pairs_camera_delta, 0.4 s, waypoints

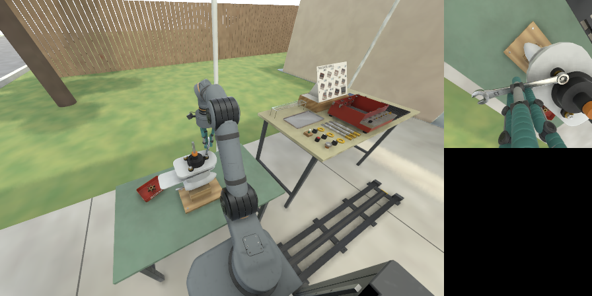R -79 -21 824, -2 75 66, 42 61 -67, 21. Base. Camera 864, 0 -74 -67

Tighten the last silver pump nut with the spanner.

position x=+44 y=+8 z=-10 rotation rx=-0.4 ry=+19.7 rz=+17.0 grip=-21 | base forward=+0 left=+0 turn_left=+0.0
